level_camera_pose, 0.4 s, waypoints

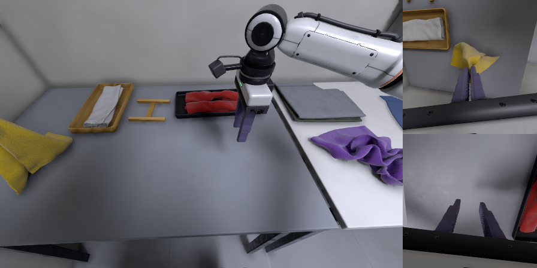R 112 348 327, 0 100 0, -4 0 100, 46. L -506 236 266, -4 97 23, 18 23 -96, 5. Base. Head 0 48. Camera 467, 0 74 67, 100 0 0
R528587332500600500496500600046 L373559317496597523518523404005 B500500500 E500500

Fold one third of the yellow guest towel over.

L388543314497596529511530405006
